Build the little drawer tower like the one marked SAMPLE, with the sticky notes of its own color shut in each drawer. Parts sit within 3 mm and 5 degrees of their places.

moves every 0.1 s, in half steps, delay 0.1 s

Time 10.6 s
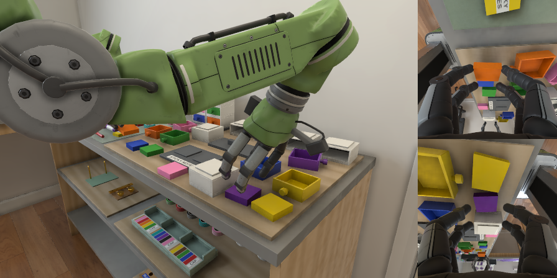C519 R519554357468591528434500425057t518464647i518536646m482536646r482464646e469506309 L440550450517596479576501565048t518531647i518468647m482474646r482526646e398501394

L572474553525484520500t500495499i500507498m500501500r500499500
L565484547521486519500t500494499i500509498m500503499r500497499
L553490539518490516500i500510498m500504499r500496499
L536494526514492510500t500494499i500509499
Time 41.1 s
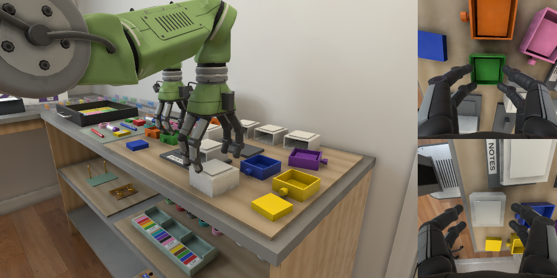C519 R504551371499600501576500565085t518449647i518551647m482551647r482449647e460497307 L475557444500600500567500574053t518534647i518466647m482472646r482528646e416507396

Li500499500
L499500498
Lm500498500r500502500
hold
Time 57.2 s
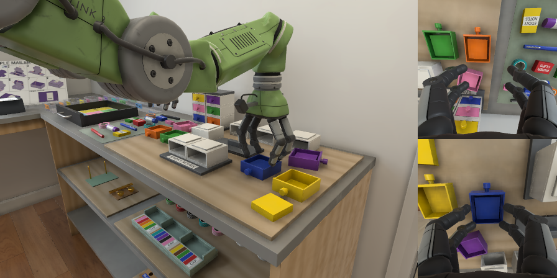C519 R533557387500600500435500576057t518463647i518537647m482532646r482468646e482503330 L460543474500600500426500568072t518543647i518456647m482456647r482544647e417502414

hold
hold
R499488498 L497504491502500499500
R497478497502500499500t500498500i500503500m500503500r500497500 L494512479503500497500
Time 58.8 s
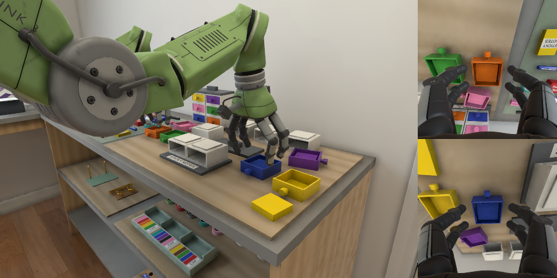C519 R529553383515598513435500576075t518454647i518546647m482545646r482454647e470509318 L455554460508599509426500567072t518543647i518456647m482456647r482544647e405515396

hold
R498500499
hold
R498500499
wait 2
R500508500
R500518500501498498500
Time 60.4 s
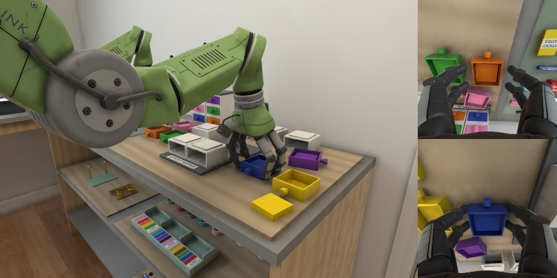C519 R529563384516598514434500576063t518461646i518539647m482539646r482460647e469511317 L455554460508599509426500567072t518543647i518456647m482456647r482544647e406515396

Rt500506499i500491499m500491499r500509499
R499496498
R499486498
R496472499
R487452502
R474438503e497488503
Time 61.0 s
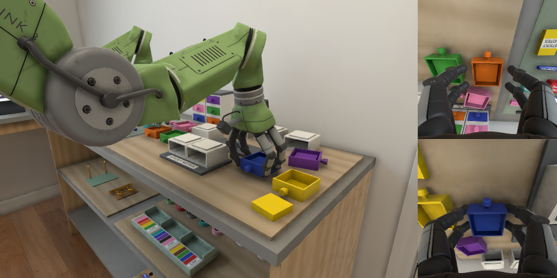C519 R529560384516598514434500576062t518461646i518539647m482539646r482460647e469511317 L455554460508599509426500567072t518543647i518456647m482456647r482544647e406515396

R452434506e490488499
R430440510499498502500
R414458514
R406478515500496500500
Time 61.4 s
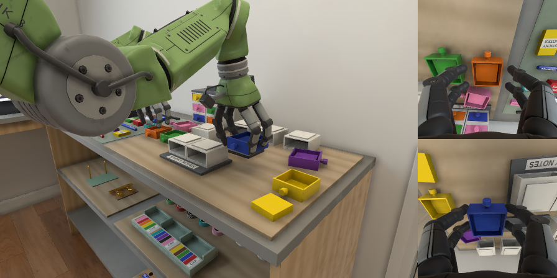C519 R517545386516598514434500575062t518461646i518539647m482539646r482460647e465507315 L455554460508599509426500567072t518543647i518456647m482456647r482544647e405515396

R401490516
R399496516499498502500
R399498516501498502500
R399500516501496502500
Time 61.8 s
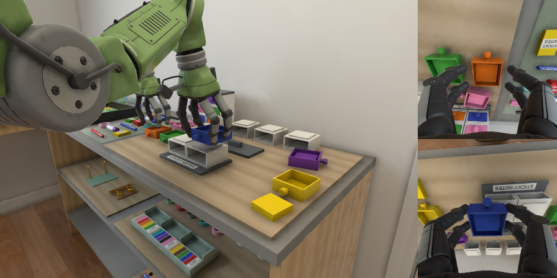C519 R498543389516598514433501574062t518461646i518539647m482539646r482460647e461506312 L455554460508599509426500567072t518543647i518456647m482456647r482544647e405515396

R404504515
R411514513499498502500
R426532509499498502500
R445548509
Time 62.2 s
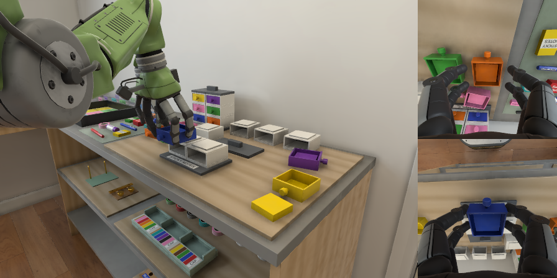C519 R475546393516598515431500573062t518461646i518539647m482539646r482460647e458506309 L455554460508599509426500567072t518543647i518456647m482456647r482544647e406515396

R462552507
R475544507
R491528510
R503516509
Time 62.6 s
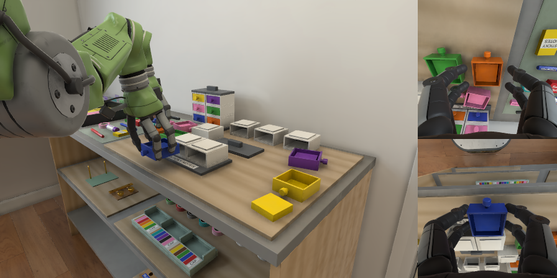C519 R468555394515598514431500572062t518461646i518539647m482539646r482460647e458508310 L455554460508599509426500567072t518543647i518456647m482456647r482544647e406515396

R507506506
hold
R499498498
hold
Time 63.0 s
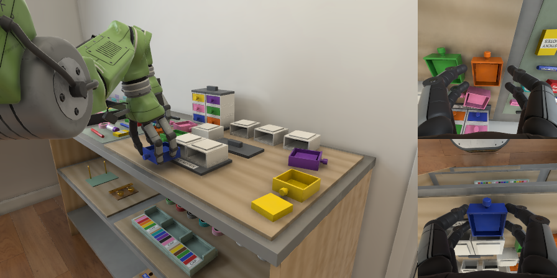C519 R469557396515598514431500572062t518461646i518539647m482539646r482460647e458509311 L455554460508599509426500567072t518543647i518456647m482456647r482544647e406515396

hold
R499498498500498500500
hold
hold
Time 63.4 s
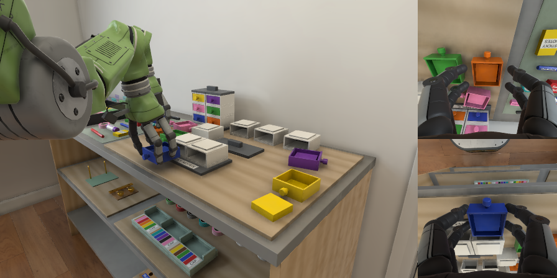C519 R469557396515598515431500572062t518461646i518539647m482539646r482460647e458509311 L455554460508599509426500567072t518543647i518456647m482456647r482544647e405515396

R505500504500498500500
R508502507500496500500
R510500509
R508498507
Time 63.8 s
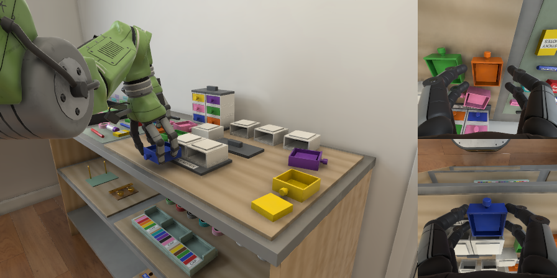C519 R470558397514598515429500571062t518461646i518539647m482539646r482460647e458509312 L455554460508599509426500567072t518543647i518456647m482456647r482544647e405515396

R508498507
R510500509
R513500512
R515498513
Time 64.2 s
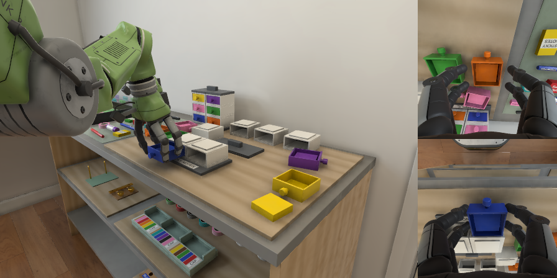C519 R472558399514598515429500571062t518461646i518539647m482539646r482460647e459509314 L455554460508599509426500567072t518543647i518456647m482456647r482544647e406515396

R514498510
R510498507
hold
R500498500
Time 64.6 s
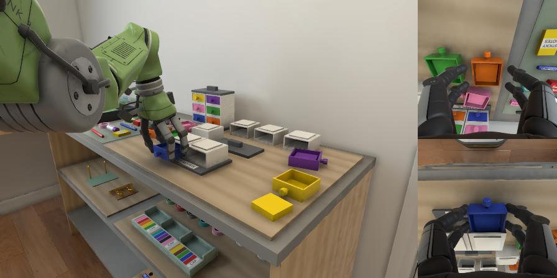C519 R475558402514598514429500570062t518461646i518539647m482539646r482460647e459509317 L455554460508599509426500567072t518543647i518456647m482456647r482544647e405515396

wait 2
Rt500503500i500496500m500496500r500504500
R499500498t500501500i500499500m500499500r500501500
Rt500499500i500501500m500501500r500499500
Rt500498500i500502500m500502500r500498500
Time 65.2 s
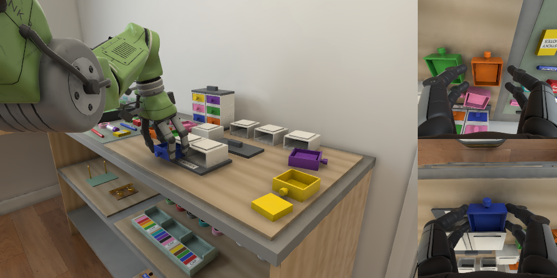C519 R475558402514598515429500571063t518460647i518540647m482539646r482460647e459509317 L455554460508599509426500567072t518543647i518456647m482456647r482544647e405515396

Rt500497500i500502500m500502500r500498500
R497500497t500497500i500503500m500503500r500497500
R486500485497500503500t500496500i500505500m500505500r500496500
R469502470494500507500i500504500
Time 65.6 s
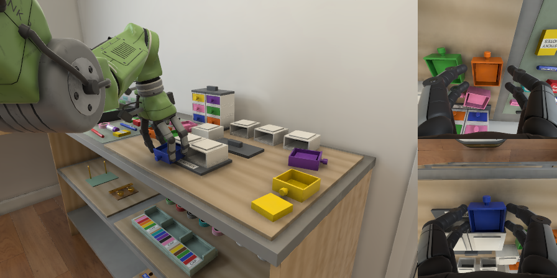C519 R474558401513598514429500571070t518457647i518543647m482543646r482457647e459508316 L455554460508599509426500567072t518543647i518456647m482456647r482544647e405515396

R452504452491502508500e495500474
R440506444488502511500e494500471
R437514473491500510500
R443520508494500505500
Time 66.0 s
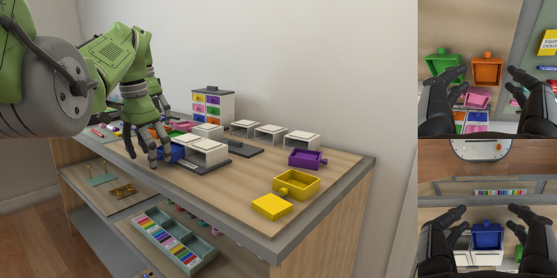C519 R463559392508599508430500571074t518455647i518545647m482545646r482455647e458508311 L455554460508599509426500567072t518543647i518456647m482456647r482544647e405515396

R455520524
R468516524
R485508516
R497500510
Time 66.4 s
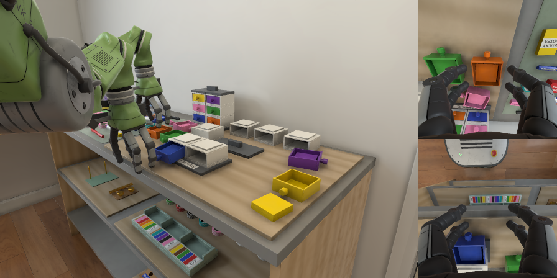C519 R454564397507600506430501571074t518455647i518545647m482545646r482455647e457508316 L455554460508599509426500567072t518543647i518456647m482456647r482544647e406515396

R504492507
R508486507
R510484507
R510484509
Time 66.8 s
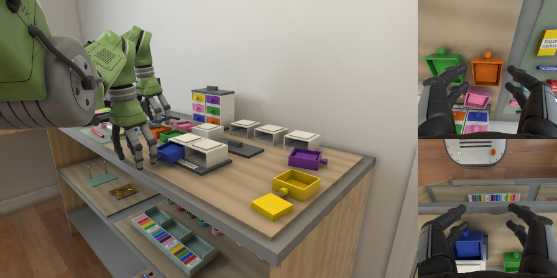C519 R456562399507600506430501571074t518455647i518545647m482545646r482455647e457508319 L455554460508599509426500567072t518543647i518456647m482456647r482544647e405515396

R513484512
R517484513
R522490517
R523496521
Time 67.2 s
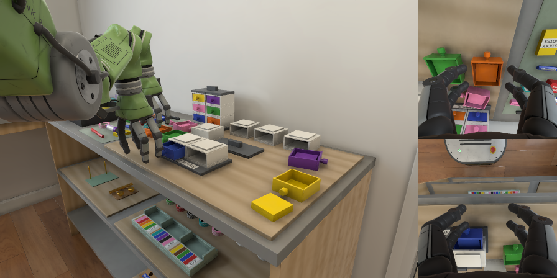C519 R459559402507600506430500571074t518455647i518545647m482545646r482455647e457507321 L455554460508599509426500567072t518543647i518456647m482456647r482544647e405515396

R523500521
R521500519
R515498513
R508498507
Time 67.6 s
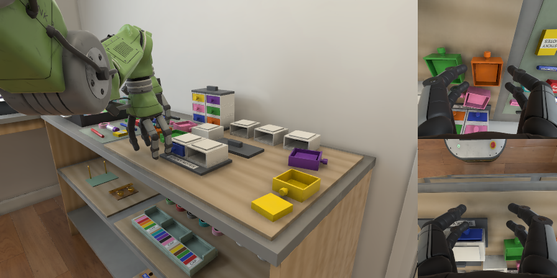C519 R464559407506600506430500571074t518455647i518545647m482545646r482455647e458506327 L455554460508599509426500567072t518543647i518456647m482456647r482544647e405515396

R503500503
hold
hold
hold
R493496489 L499508498
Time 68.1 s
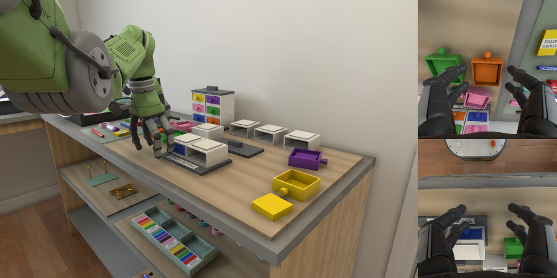C519 R465559408507600506430501571074t518455647i518545647m482545646r482455647e459506328 L455554460508599509426500567072t518543647i518456647m482456647r482544647e405515396

R486490483 L499518496
R494476484500498500500 L500528494500498500500
R508460488502494501500t500503500i500497500m500497500r500503500 L499532496t500497500i500502500m500503500r500497500
R531456486503486497500t500505500i500495500m500495500r500505500 L499528498t500495500i500505500m500505500r500495500
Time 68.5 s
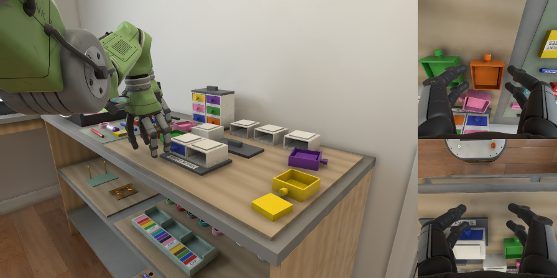C519 R463556406507600506429500571074t518455647i518545647m482545646r482455647e458505325 L455558460508599509426500567072t518543647i518456647m482456647r482544647e405516395

R553462483504478495500t500505500m500495500 L501518498
R571470478507472496500t500505500i500495500m500495500r500505500 L501508498t500496500i500505500m500505500r500495500
R583478473508468494500t500505500i500495500m500495500r500505500 Lt500498500i500502500m500503500r500498500
R586486472509466492500t500503500i500495500m500495500r500505500 Lt500495499i500507499m500508499r500492499
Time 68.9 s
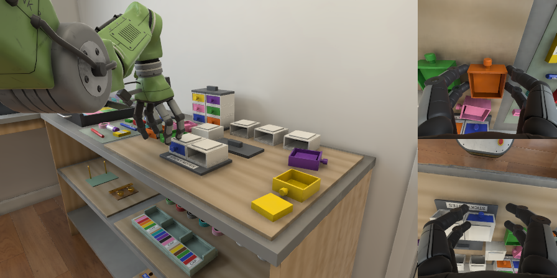C519 R474548403507599511419499559064t518460647i518541647m482540646r482459647e460505321 L455562460508599509426500567064t518540647i518460647m482460647r482540647e404517394

R586490472509466492500i500498500m500498500r500502500 Lt500494499i500509499m500509499r500491499
R587494474510466495500t500503500i500496500m500496500r500504500e512522483 Li500508499e500498500
R587498474510466495500t500501500i500499500m500499500r500501500
R587498474510466495500m500500501r500500499 L500486500
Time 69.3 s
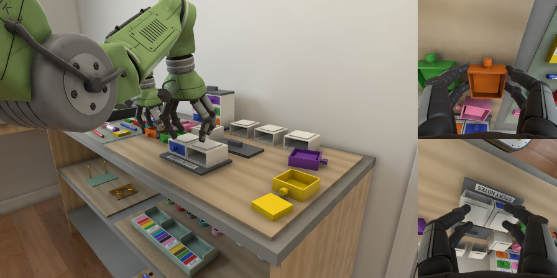C519 R493546397507598520407499536057t518464647i518537647m482536646r482464647e462509316 L455562460508599509426500567062t518539647i518461647m482461647r482539647e404517394

R584498471512466495500t500499500i500501500m500501500r500499500 L499472498
R571500459511464497500 L499454496
R557502444511464497500 L503446490e507492506
R544506430511466497500 L508454473e505496497
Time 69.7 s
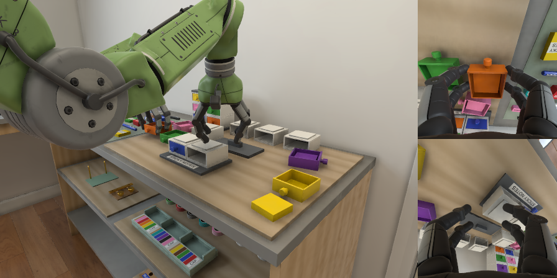C519 R511546391502595530401499510056t518464647i518536647m482536647r482464647e465511314 L455557459508599509426500567062t518539647i518461647m482461647r482539647e405516395

R532510422511466499500 L513470452499502502500e499498483
R527510418508466500500 L521478429e494502471
R529512417508466500500 L529482413500502500500
R529514417510464501500 L529482404
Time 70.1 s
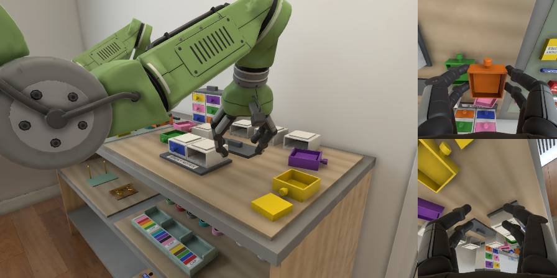C519 R519548375494592538401500484056t518464647i518536647m482536647r482464647e464513308 L458550450508599509426499568062t518539647i518461647m482461647r482539647e404515391

R529516419510464503500 L529482402500502500500
R528518421510466503500 L529482402498504499500
R528518423507468504500e515500500 L529484402e489486474
R524518434505472504500 L529486404498502499500
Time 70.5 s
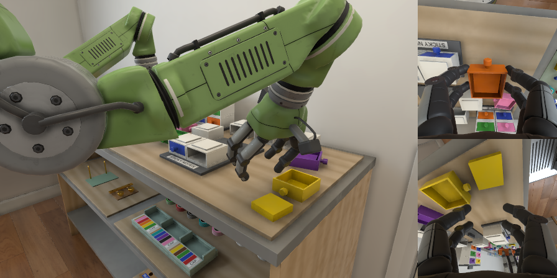C519 R525551357481589542409500458056t518464647i518536647m482536647r482464647e466513307 L465546429508599510427499569062t518539647i518461647m482461647r482539647e402516383

R520514448505476504500 L529490402
R510514467503486503500 L529494402498502499500
R503512484500494500500 L529498402498504499500
R500508494 L529504404
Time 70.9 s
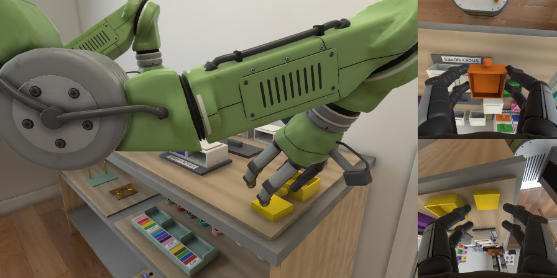C519 R530555346471586542417500444056t518464647i518536647m482536647r482464647e472511306 L472544407508599509428499570062t518539647i518461647m482461647r482539647e401514379

L527510410498502499500
Re500488500 L521528425
L519546439499502498500
L515552457
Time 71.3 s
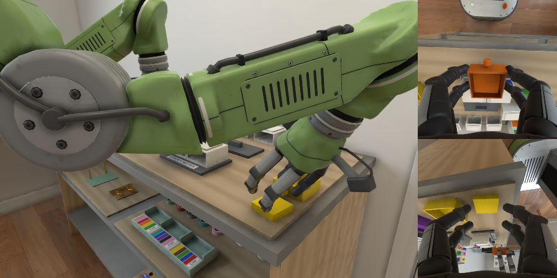C519 R530556345471586541418500443056t518464647i518536647m482536647r482464647e472510306 L478548386508599509430499571062t518539647i518461647m482461647r482539647e403518375

L513546471
L512530489
L511516503
Le502482501
